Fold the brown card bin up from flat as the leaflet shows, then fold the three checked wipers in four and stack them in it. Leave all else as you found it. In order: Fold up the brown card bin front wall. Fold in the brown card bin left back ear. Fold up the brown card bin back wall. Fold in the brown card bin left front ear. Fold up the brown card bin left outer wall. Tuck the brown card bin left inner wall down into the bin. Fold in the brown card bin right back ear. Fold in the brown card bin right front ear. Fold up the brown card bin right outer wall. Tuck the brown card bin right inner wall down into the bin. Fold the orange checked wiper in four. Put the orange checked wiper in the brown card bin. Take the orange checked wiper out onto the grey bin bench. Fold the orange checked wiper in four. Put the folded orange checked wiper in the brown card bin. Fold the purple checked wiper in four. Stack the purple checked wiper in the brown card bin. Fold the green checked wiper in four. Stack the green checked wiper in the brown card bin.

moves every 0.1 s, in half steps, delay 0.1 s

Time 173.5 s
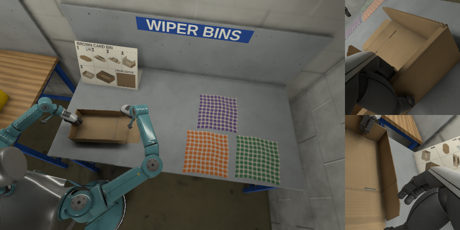C563 R448755373497600503422496562055t515512624i521581626m504582625e487712290 L358780373496600500401496516004t517462623i520443624m504443623e285745334

R559508483499488499500 L530502506500512500500
R557510484499488499500 L527502506500510500500
R556512483499488499500 L530502506500510500500
R559510483499488499500 L530502506500512500500
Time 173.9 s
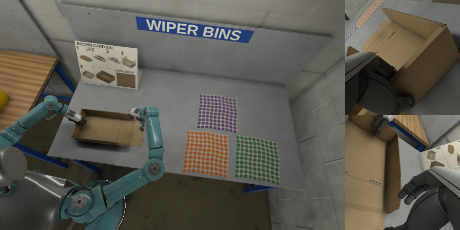C563 R461757369498600502416497555055t515512624i521581626m504582625e488713287 L364780374496600500403496524004t517462623i520443624m504443623e292744337

R559512483497490497500 L530502506500512500500
R557514484497490497500 L531502504500512500500
R557516484499488499500e499494504 L531502504500512500500
R556516486500488497500 L530502503500510500500
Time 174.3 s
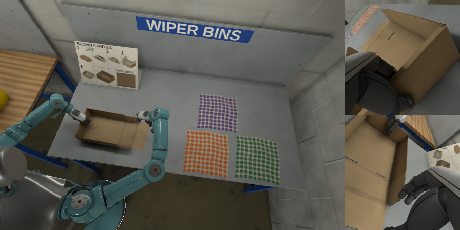C563 R473759366499600501412499547055t515512624i521581626m504582625e488713287 L370780375496600500405496532004t517462623i520443624m504443623e299742340

R546514488500490497500 L524502503500508500500
R532510491499494499500 L517504502500506500500
R517506496 L509502502
hold
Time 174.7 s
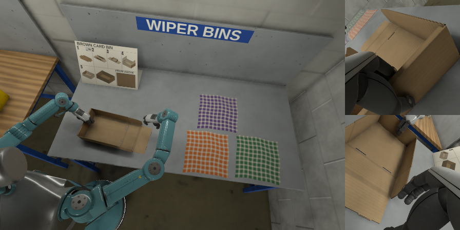C563 R482762363500600500409500542055t515512624i521581626m504582625e487713289 L375780375496600500407497538004t517462623i520443624m505443623e304741341

hold
hold
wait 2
R500500500500498500500
hold
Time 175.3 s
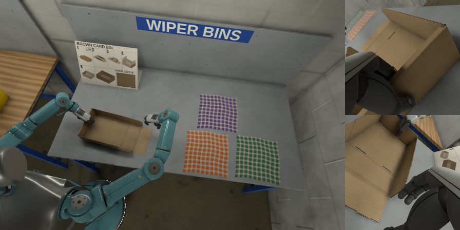C563 R482762363500600500409500542055t515512624i521581626m504582625e487713289 L375780375496600500407497538004t517462623i520443624m505443623e304741341

R500498500500500500500
hold
Lt499485494
Ri500501500
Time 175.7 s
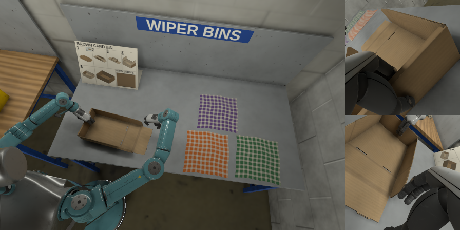C563 R482762363500600500409500541055t515512624i521581626m504582625e487713289 L375780375496600500407497538004t517462623i520443624m505443623e304741341

Rt516508501i500510499m500504501
Rt541528494i502529494m500520502
Rt553551479i504547483m500545496
Rt539568461i505549475m500560481
Rt500571453i503530482m501550476
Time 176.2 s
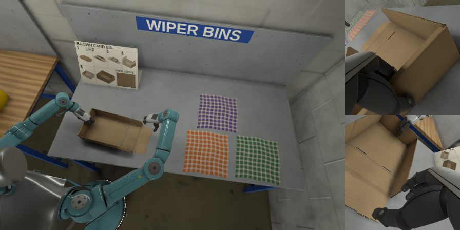C563 R482762363500600500409500541056t563544615i524617617m504612626e487713289 L375780375496600500407497538004t517462623i520443624m505443623e304741341

Rt487548466
Rt486524483i501507493m500511490
Rt494507494m500504496
Rt497503499 L500504500t499483493i500513495m500503499
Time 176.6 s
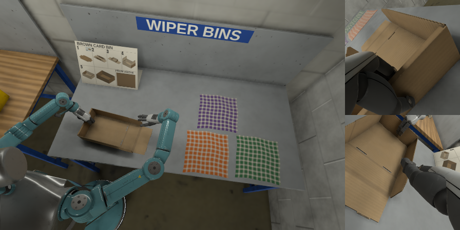C563 R482762363500600500409500541028t558602575i526640600m504652604e487713289 L375780375496600500407497538004t517462623i520443624m505443623e304741341

Ri500502498 L499508501t499481492i500514494
L499512501t499480492i499515494m500504499
R501502501
L499514501
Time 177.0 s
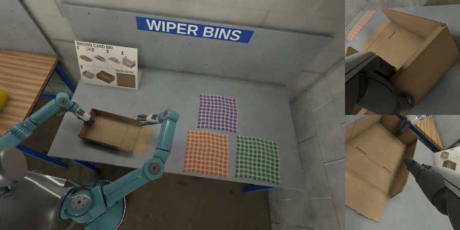C563 R482762363500600500409500541030t557604574i527644597m504653602e487713289 L375781375497600500407497538004t517462623i520443624m504444623e304741341

L499516501
Rt501500500
Rt500500501
hold
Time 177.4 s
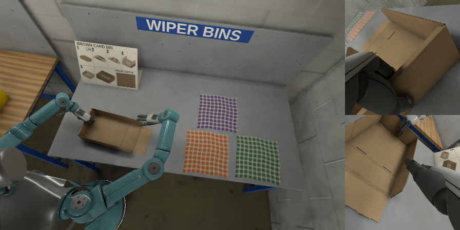C563 R482762363500600500409500541029t556604574i527644597m504653602e487713289 L375781375497600501407497538003t516462623i519443624m504444623e304741341

hold
R502518515497504500500
R503536530494508503500
R503552538493512505500 L499516501500500500500
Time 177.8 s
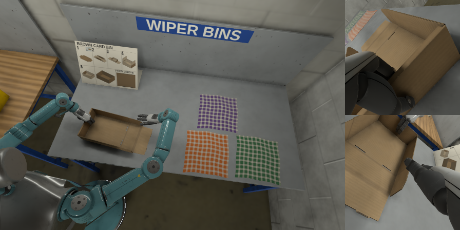C563 R482766366499600498410500544029t556604575i527644597m504653602e484714293 L375781375497600501407497538003t516462623i519443624m504444623e304741341

R503562538490516505500
R503564524492514503500
R501556511494510503500
R501544496 Lt502480492
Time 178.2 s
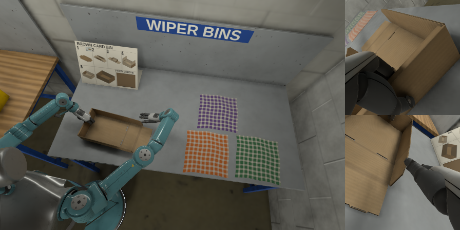C563 R483778370495600493415499552029t555604575i527644597m504653602e472717306 L375781375497600501408497538003t516462623i519443624m504444623e304741341

R498532487
R497518476
R494504468
R491498462
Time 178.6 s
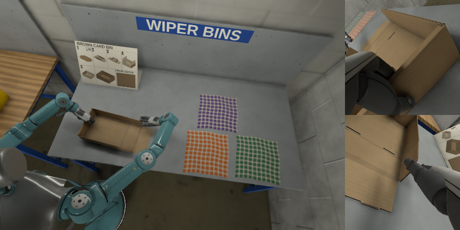C563 R481782365495600493415500553029t555604575i527644597m504653602e480721296 L375781375497600501408497538003t517462623i519443624m504444623e304741341

R490498461500500500500e544498440
R484500464i500499500e535492446
R478500467i501499500
R473500470i501500499
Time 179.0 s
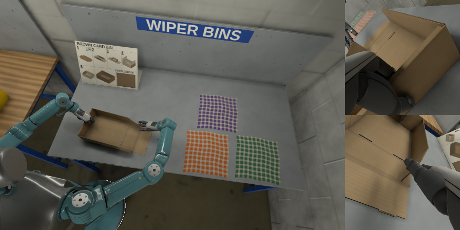C563 R478782357496600493415500553029t555604575i526643597m504653602e488721284 L375781375497600501408497538003t517462623i519443624m504444623e304741341

R472500475i502500500
R468500479i502499501
R465500482
R462502485i502500500
